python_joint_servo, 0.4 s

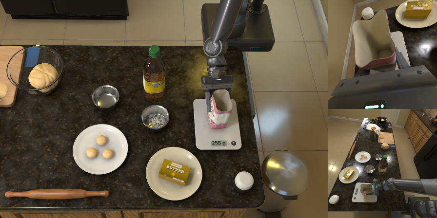R joints 11 11 -11 127 108 24 55, 616 -132 1006, 80 7 -60, 9 -100 0, 61. Camera 1320 -388 2213, -50 4 -86, 2 100 3
arm.servo_j([0.185, 0.184, -0.195, 2.213, 1.889, 0.414, 0.961])
arm.gripper.move(0.061)

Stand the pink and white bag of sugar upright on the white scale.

arm.servo_j([0.185, 0.185, -0.195, 2.213, 1.890, 0.414, 0.960])
arm.gripper.move(0.094)
